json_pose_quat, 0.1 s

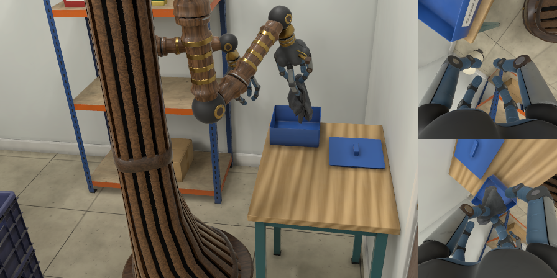R 516 -2 315, 34 12 -93, -79 57 -21, 2, tips 0 -3 174, 64 0 179, -1 19 180, -64 0 179. L 388 304 128, 27 6 -96, -57 -79 -21, 45, tips 0 32 179, 32 0 179, 0 -32 179, -32 0 179. Base. Camera -151 -1576 1054, 16 85 -50, 97 -22 -7
{"right": {"position": [0.516, -0.002, 0.315], "rotation": [0.182, -0.463, 0.867, -0.026], "gripper": 0.002, "thumb": [0.000, -0.003, 0.174], "index": [0.064, 0.000, 0.179], "middle": [-0.001, 0.019, 0.180], "ring": [-0.064, 0.000, 0.179]}, "left": {"position": [0.388, 0.304, 0.128], "rotation": [0.070, -0.939, 0.315, -0.120], "gripper": 0.045, "thumb": [0.000, 0.032, 0.179], "index": [0.032, 0.000, 0.179], "middle": [0.000, -0.032, 0.179], "ring": [-0.032, 0.000, 0.179]}, "base": [0.000, 0.000, 0.000]}

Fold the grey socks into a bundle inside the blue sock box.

{"right": {"position": [0.511, 0.048, 0.311], "rotation": [0.179, -0.505, 0.844, -0.005], "gripper": 0.000, "thumb": [0.000, 0.003, 0.170], "middle": [0.000, 0.008, 0.175]}, "left": {"middle": [0.000, -0.033, 0.179], "ring": [-0.033, 0.000, 0.179]}}
